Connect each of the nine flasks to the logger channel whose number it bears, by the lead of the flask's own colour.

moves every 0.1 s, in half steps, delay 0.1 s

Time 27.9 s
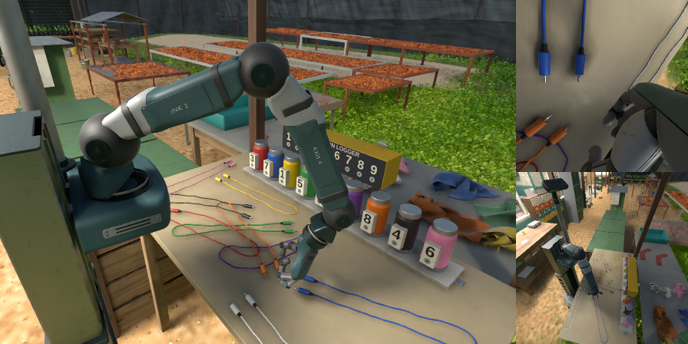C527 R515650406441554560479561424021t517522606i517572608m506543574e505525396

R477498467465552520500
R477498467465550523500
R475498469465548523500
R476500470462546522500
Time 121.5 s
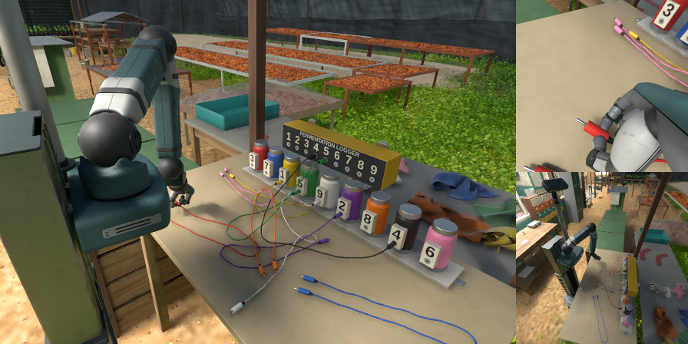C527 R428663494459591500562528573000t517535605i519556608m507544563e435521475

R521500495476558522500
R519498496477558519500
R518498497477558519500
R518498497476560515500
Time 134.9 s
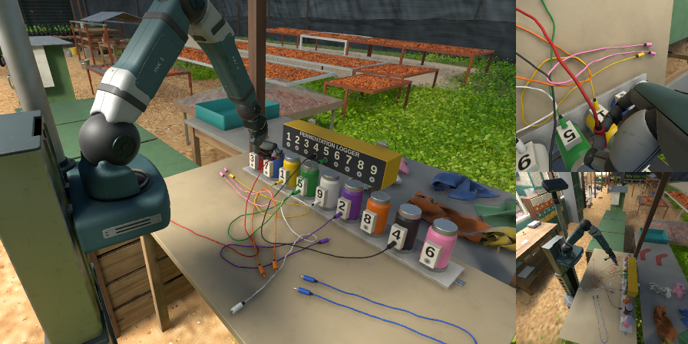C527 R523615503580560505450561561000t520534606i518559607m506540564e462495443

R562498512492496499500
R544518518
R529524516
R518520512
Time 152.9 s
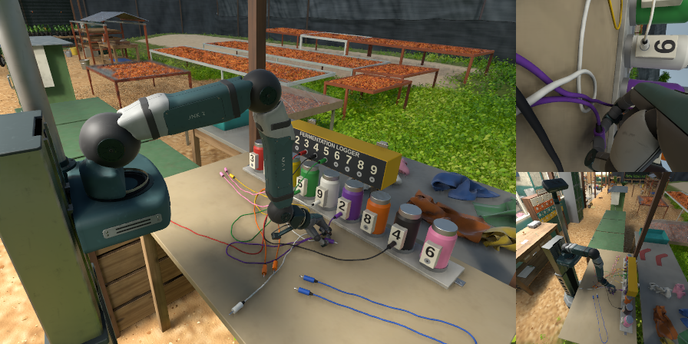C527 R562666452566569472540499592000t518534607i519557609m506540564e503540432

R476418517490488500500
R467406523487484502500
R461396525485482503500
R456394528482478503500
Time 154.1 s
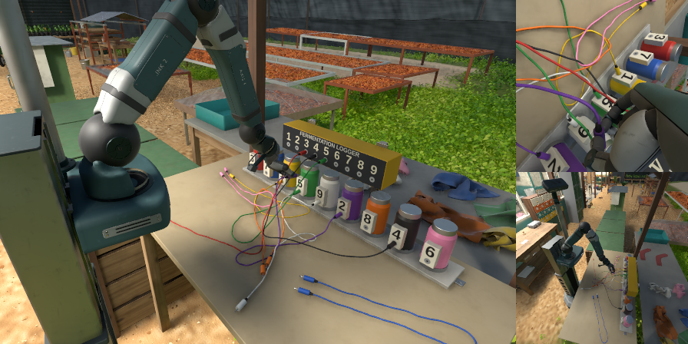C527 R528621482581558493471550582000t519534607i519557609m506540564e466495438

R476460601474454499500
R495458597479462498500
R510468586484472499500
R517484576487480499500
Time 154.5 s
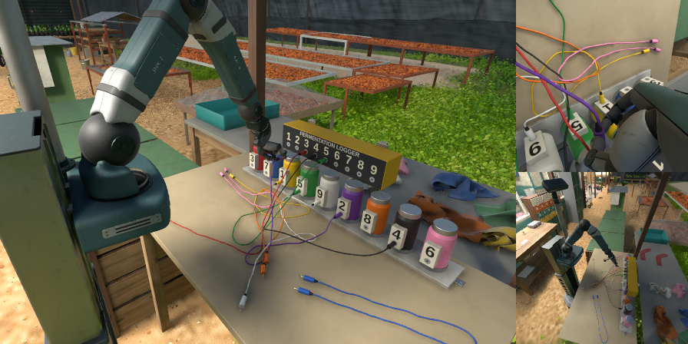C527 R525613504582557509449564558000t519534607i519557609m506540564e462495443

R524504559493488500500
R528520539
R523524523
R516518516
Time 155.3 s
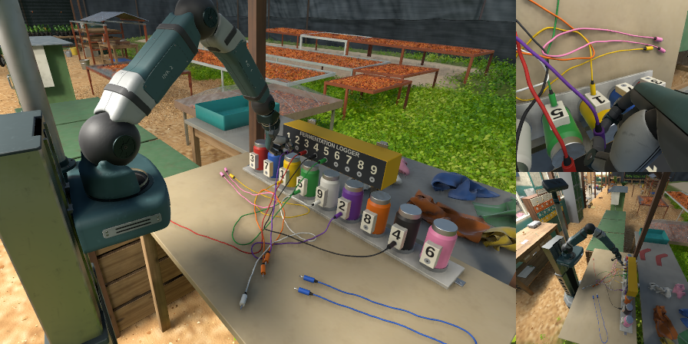C527 R532617517581557512446567551000t519534607i519557609m506540564e467503450

hold
R501498502501502502500
R502494506502506503500
R504492509501506504500
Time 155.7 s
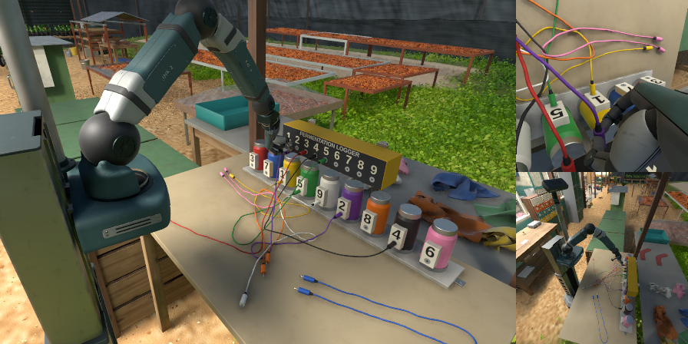C527 R532616517581557511446566552000t519534607i519557609m506540564e467504450

R507496507500504503500
R509500506
R510500507
R507500507
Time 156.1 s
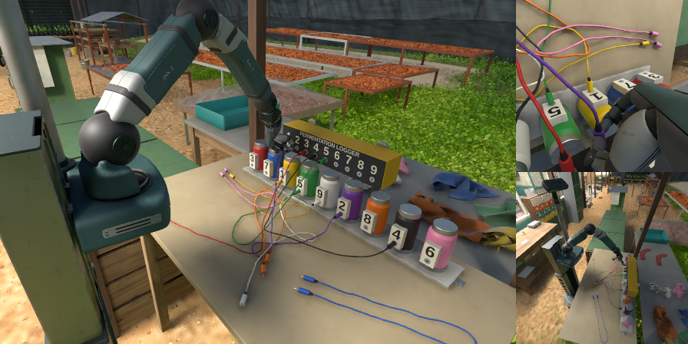C527 R534616519580559510446565553000t519534607i519557609m506540564e468505451

R506500505
R506500505
R506500505
R505498504
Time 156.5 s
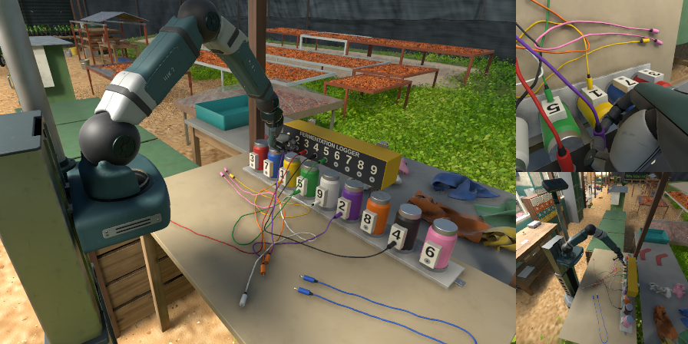C527 R535616520580559509446565553000t519534607i519557609m506540564e468506451

R505498504
hold
hold
R508498504
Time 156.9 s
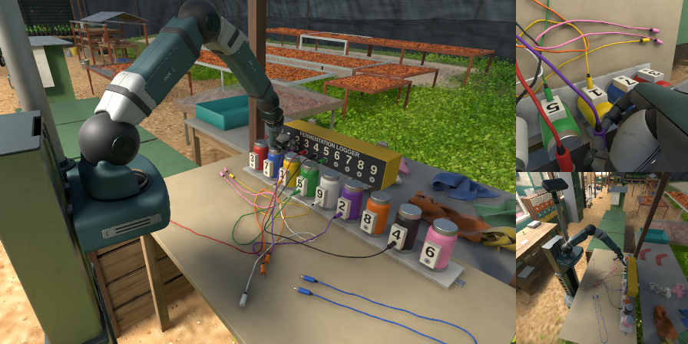C527 R535616520580559509446565553000t519534607i519557609m506540564e468506452

R510498507
R514498510
R514498510
R515498511499498498500
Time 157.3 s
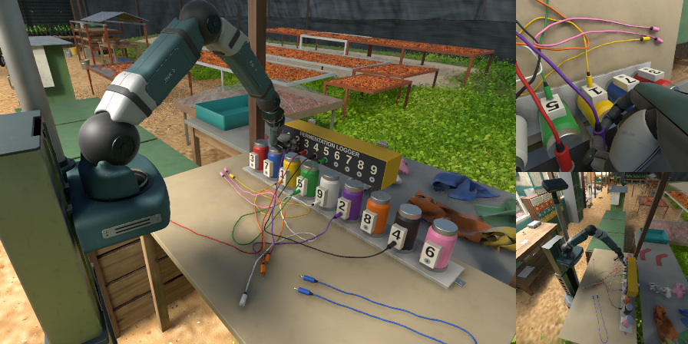C527 R536616521580559509446565553000t520534607i519557609m506540564e469507452

R516498513
R518498512
R518498512500500500500
hold
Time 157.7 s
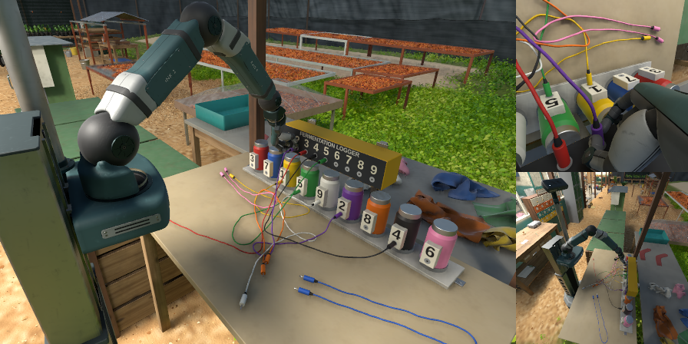C527 R537616523580559510445566552000t521534607i519557609m506540564e469508453

R511498505
hold
hold
hold
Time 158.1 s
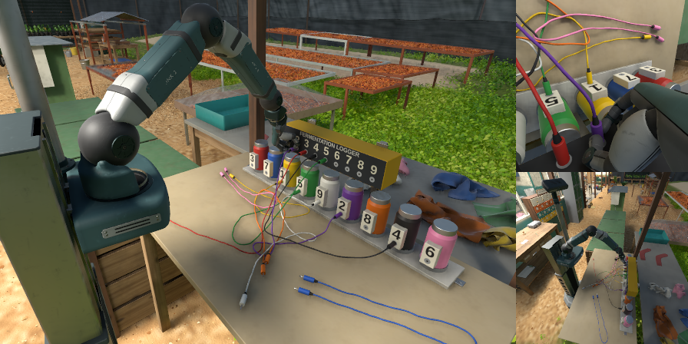C527 R538616523580559510445566551000t521534607i519557609m506540564e470509453

R509496506500502503500
R510494507498504504500
R512496506497500502500
R511496502496492498500
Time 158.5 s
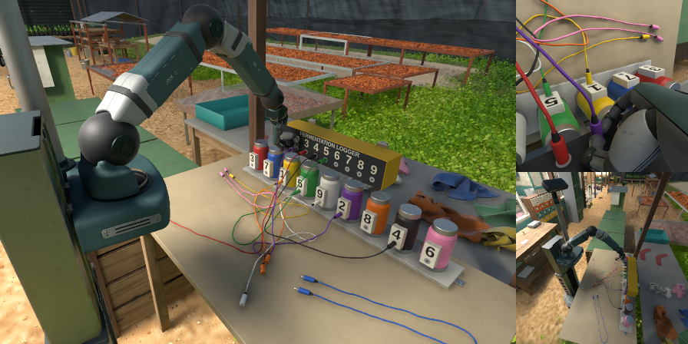C527 R538615523579561508444566551000t521534607i519558609m506540564e470509453

R513500501500492493500
R513502501504496492500
R510504503508502494500
R508504504510506497500
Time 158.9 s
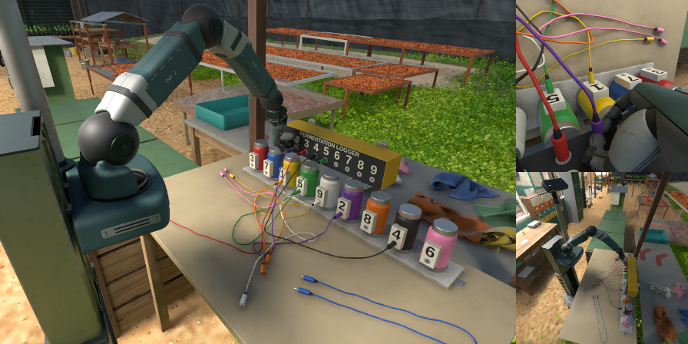C527 R538616523581557511445568549000t521535606i518558610m506540564e470509453

R507502507507510503500
R507500507502508506500
R509498506498502504500
R510498503496496501500
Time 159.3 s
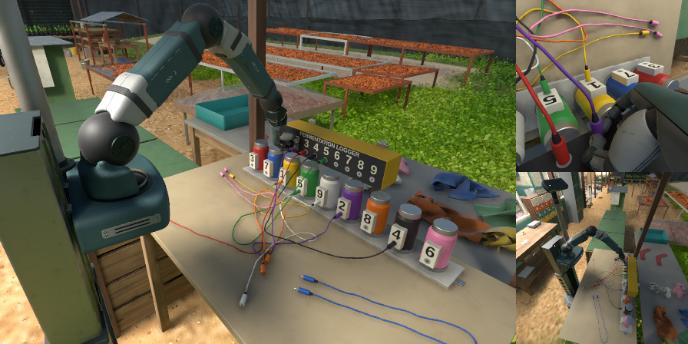C527 R538616523580559509447565554000t521535606i518558610m506540564e470509453

hold
R510500503499498498500
hold
hold
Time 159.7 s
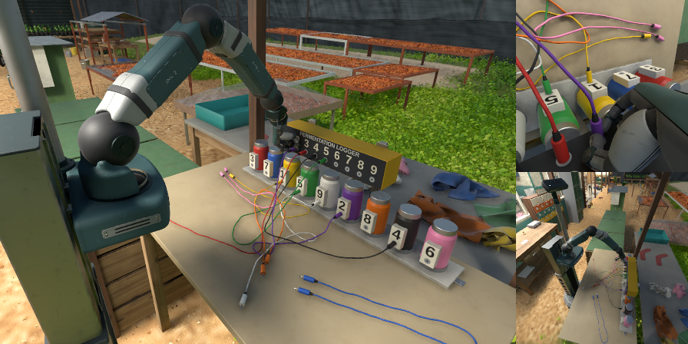C527 R538616523580559510446566551000t521535606i518558610m506540564e470509453

R504500502t499512494i502487493
R499498498t500501500i500499500
Rt500498500i500502500
R499500498500502500500t500496500i500504500
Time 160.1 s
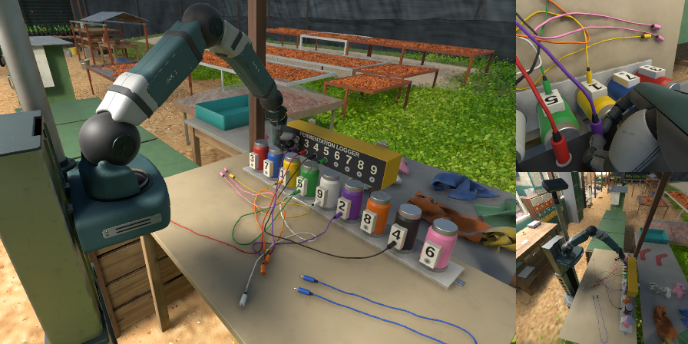C527 R538615523580559510446566552000t521534606i518559610m506540564e470508453

R495500493503502500500t499493500i499508499m500501503
R490502490503502500500t498496500i500507498m500501505
R487502485504504499500t498499500i500503498m500502507
R483504483504504499500t498501500i500499499m500502506
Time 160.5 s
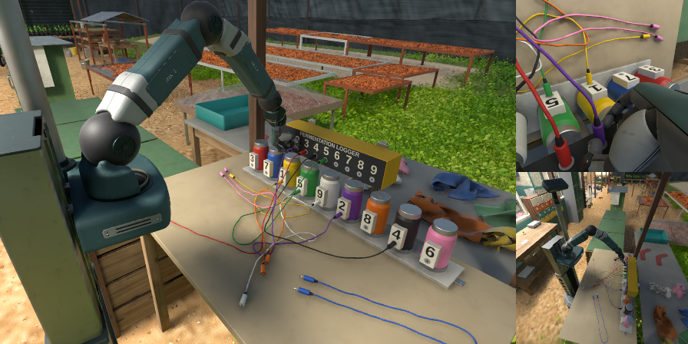C527 R537616521581559509446565554010t520529606i518566608m506541568e469507452

R486504483504504499500m500502505
R489502488504504499500t499500500
R495502493t499500500
hold
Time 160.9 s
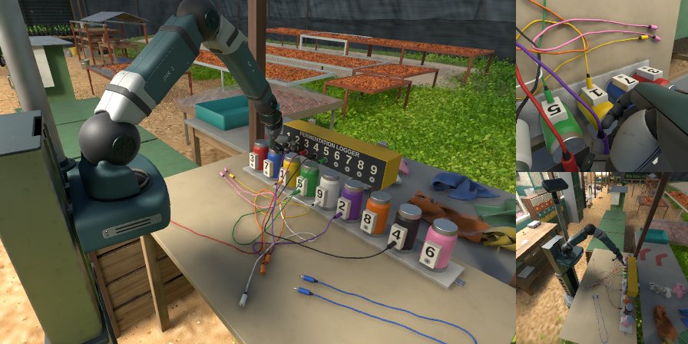C527 R534616518581558509448563558009t518530606i518565608m506543573e468505451

R500500500
hold
Rt500505500i501495500
R499500498
Ri500495500
Ri500496500
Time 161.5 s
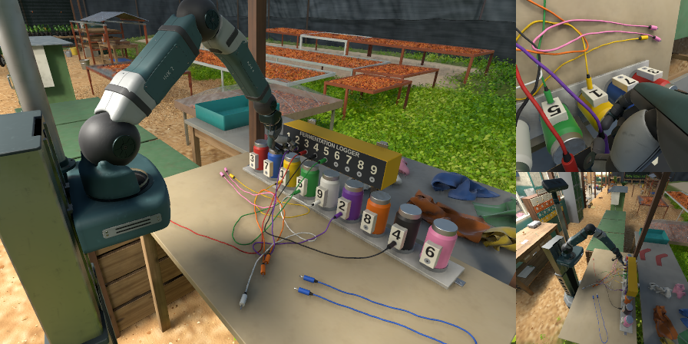C527 R534617518581558509448563557003t518534606i518561608m506543574e468505450

hold
Rt500501500i500499500
Rt500503497i501494496m500500499
Rt501508495i502490494m501500497
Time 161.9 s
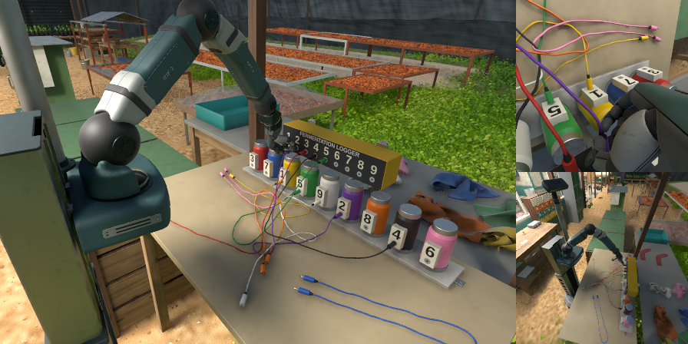C527 R534617518581558509448563557002t518535606i518559608m506543573e468505450

Rt501507496i502491495
R505500504i502492497m500500497
R509500509i501493497m500500497
R513498511i500494498m500500497
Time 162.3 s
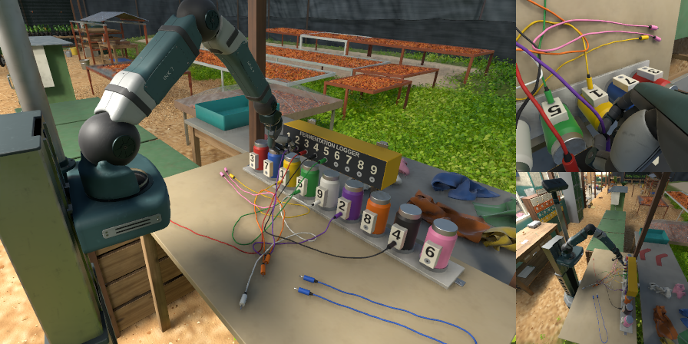C527 R534617518581558509448564557000t519536605i520554605m506543570e468505451

R514496512500500500500t500506497m500500497
R518496514m500500497
R521496519m500500497
R525494521
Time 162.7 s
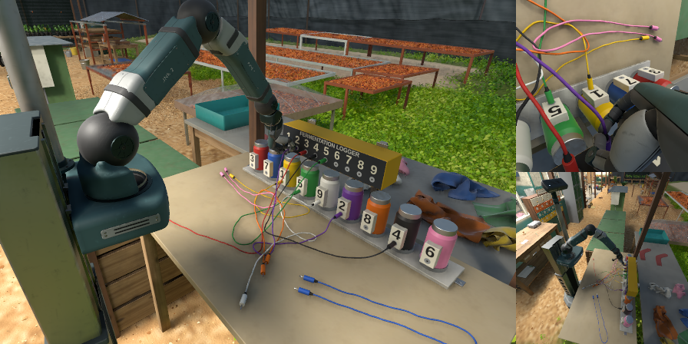C527 R534617519581558508448564557000t519537605i520553604m506543566e468506451

R526494523m500501498
R528494522
hold
hold
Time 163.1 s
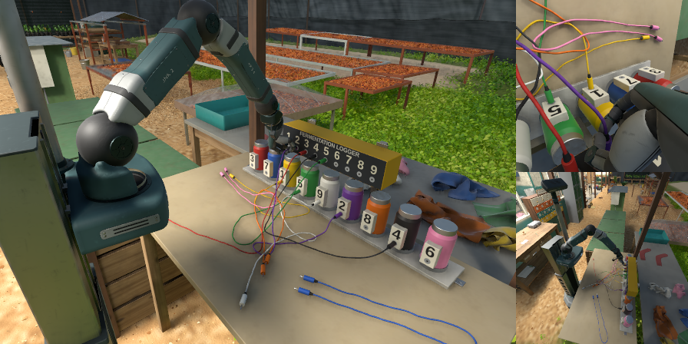C527 R535617519581558509448564556000t520536604i520552602m507544564e469507452

R519494516500500500500t499507498m500501499
R511496509t498504499i499500503m500500502
R505498504t498498502i499506505m500497504
R500498500t498494503i498510505m500498508
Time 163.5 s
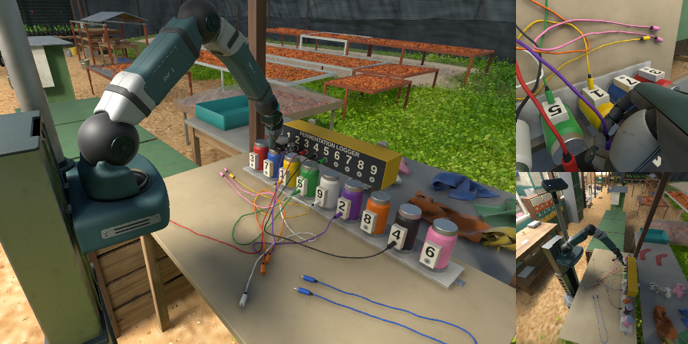C527 R535617519581558509448564556000t519536605i520553603m507544565e468506451

R497496500t498493503i498511505m500500508
R496492501501502502500t498495501i498510504
Rt499499499m500501503
R499498498t500500499i500501500
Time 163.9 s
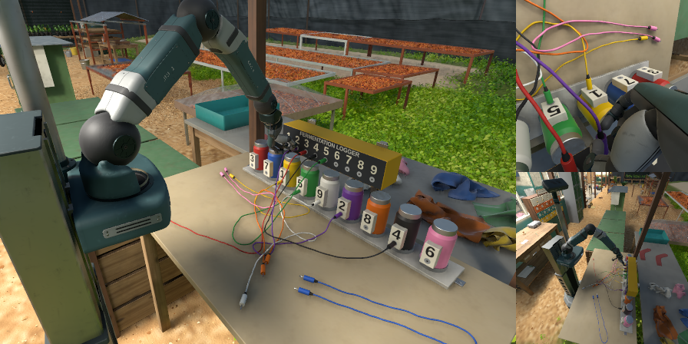C527 R534616519581558509448563557009t517530607i517565609m507543573e468505451

Ri500498499
hold
Rt500505500i500494500
R500500497t500505500i501495500
R502500496i501495500
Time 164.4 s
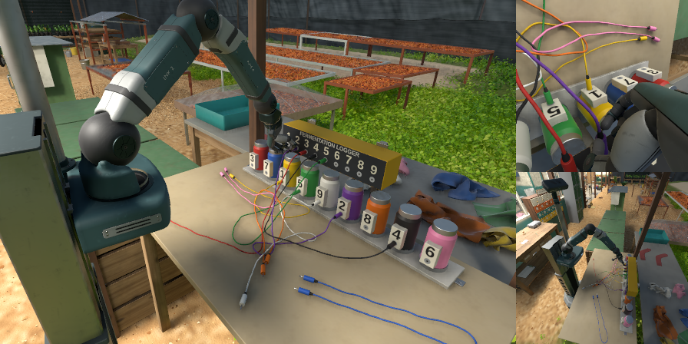C527 R534616518581559508448563557005t517533607i518561608m507543574e467504450

hold
Rt501500498i501496498
Rt501508494i502488493m500500498
Rt501510493i502487492m500500497
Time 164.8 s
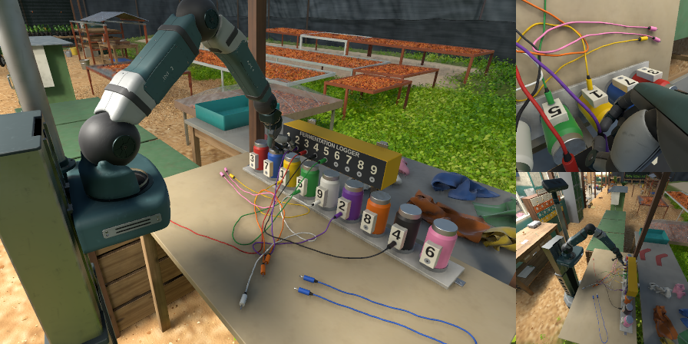C527 R534616518581559508448563557002t518534607i519559608m507543574e468504450

R505498504t500506497i501493496m500500497
R510498507i501493497m500500497
R515498511t501507498m500500497
R518498514502500499500t500507497i501492496m500500497
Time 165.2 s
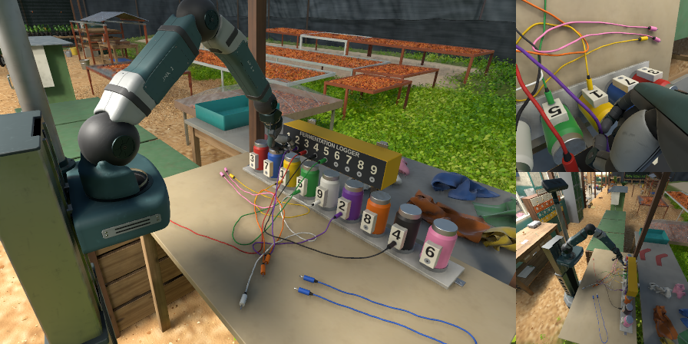C527 R534616518580559508448564557000t519536605i519556606m507544570e468505451

R522498517t500508497i502491497m500500497
R523498518t500509496i502491497m500500497
Rt499510496i502490497m500500497
R522498517m500500497
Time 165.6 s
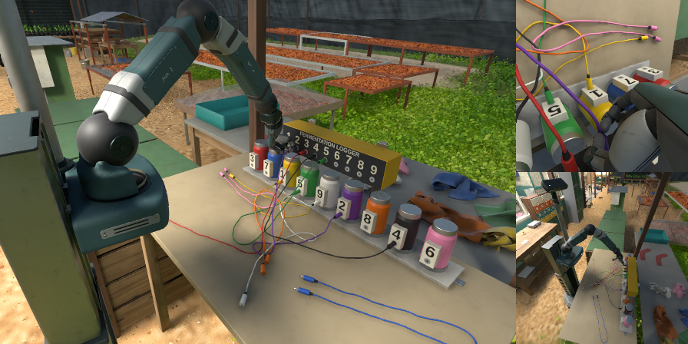C527 R534616519581559508448564557000t521536605i521555605m507544566e468506451

Rm500501498
Ri496492497m500501498
Rt496507498i495494498
R522498517498502501500t497506498
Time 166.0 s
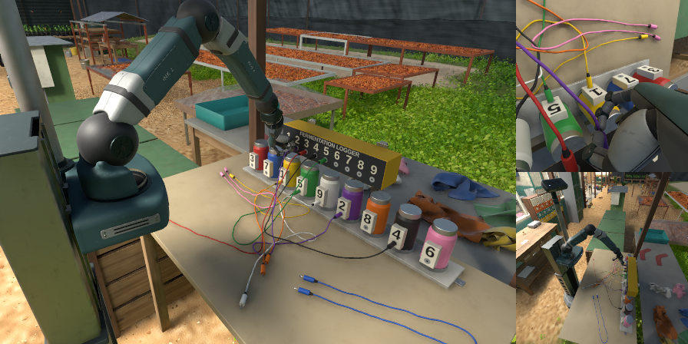C527 R535616519581558508448564557000t522537604i523555606m507544563e468506451

R523492518t498505498
R526490519500500500500t499504498i501493498
R524490517500496497500
R524492517503496493500t499505498i501492498
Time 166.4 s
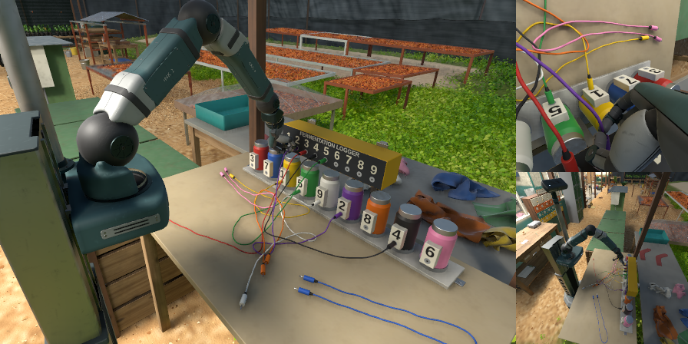C527 R535617519580560507447564555000t520538604i519556606m507545563e469507452

R526494516505498494500t499506498i501491497
R524494517507502495500t499507498
R523494518508506497500i502490497
R521494519506508501500t499508497
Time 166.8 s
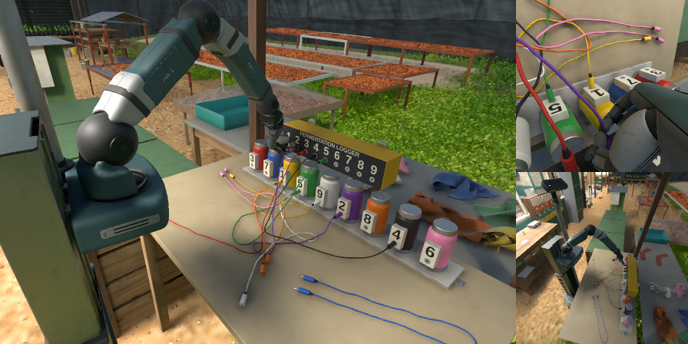C527 R535617519581557510448565556000t520538604i519556605m507545563e469506452

R521494519502506503500i501489497
R522494517i499490497
R522494514499498498500t497507498i498491497
Rt497505499i497493498
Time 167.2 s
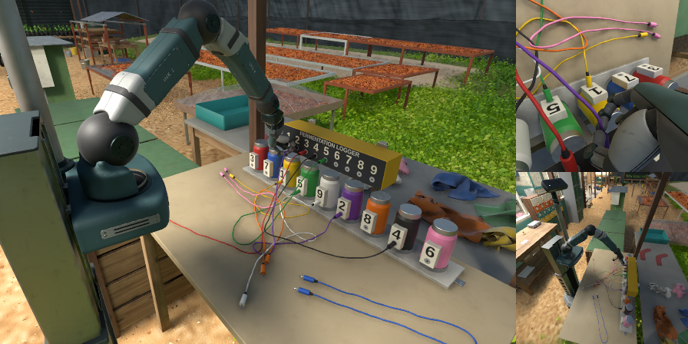C527 R536617519581559508448563558000t522539603i524554605m507545563e469507452

Rt497504499i497493498
Rt498503499i499493498
Ri499493498
R520494518t498503500i499494499
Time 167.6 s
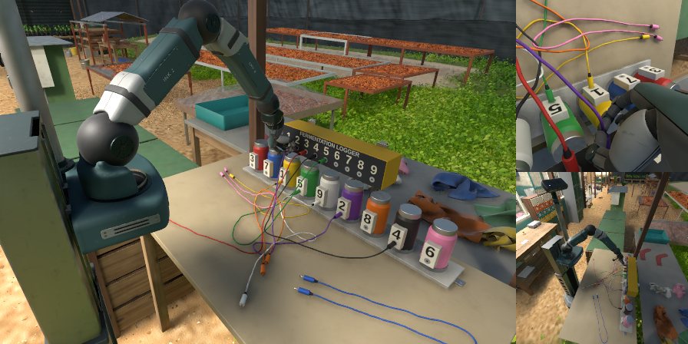C527 R535617519581559508448564556000t520539603i520555605m507545563e469507452

R515494514502500499500t498498502i499499500m500500503
R511492509t498491503i498510502m500499506
R506494505t498486503i498516502m499501508
R498496501t498486503i497517503m499500506
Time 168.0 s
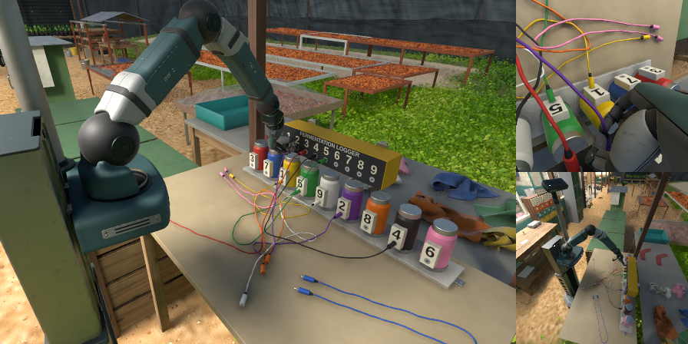C527 R536617519581558509448564556007t518531606i519560604m507544568e469506451

R493496500t499491502i497516503m500499506
R486494498498500501500t499496500i499505501m500499504
R479486495498498501500i500500501
R474482494498496501500i500498500
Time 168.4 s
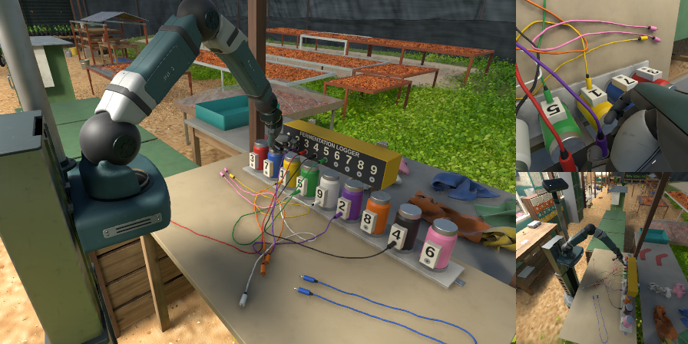C527 R533615519580559509447564556022t517522607i516574608m506544574e467504450

R468484486497496502500
R465492471491496504500
R466502458487494506500
R467510447484494509500
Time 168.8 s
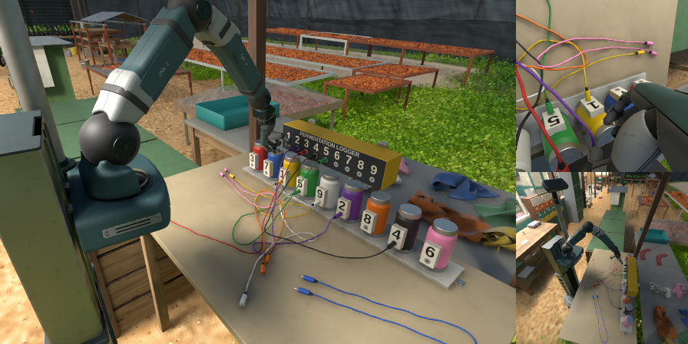C527 R526613514579561509444565551022t516522607i517572608m506544574e464500448

R470518438481496511500
R472524429478496513500
R472532419474494516500
R475536412471494518500
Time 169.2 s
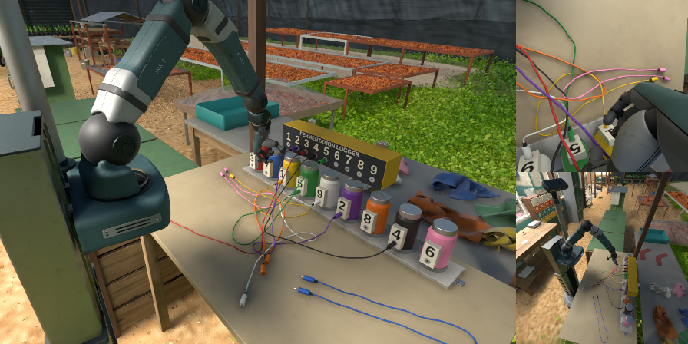C527 R518619497572569501435567537022t516522607i517572608m506544574e463496444

R480542406467494523500
R488548400464494528500
R494554399463496534500
R499558398463498538500
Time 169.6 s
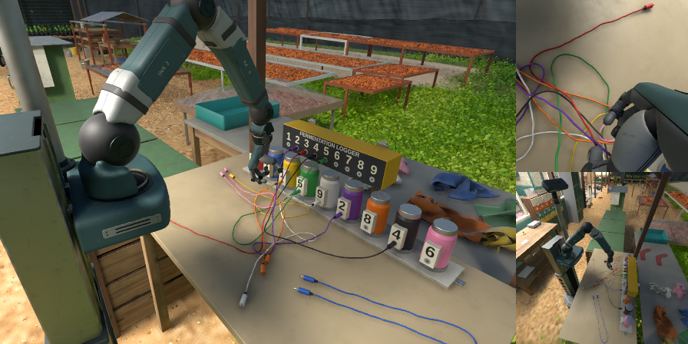C527 R514630475557581485421559517022t516522607i517572608m506544574e470501443

R500558397466498541500
R500558397470500544500
R502558398472502547500
R501558401476504549500
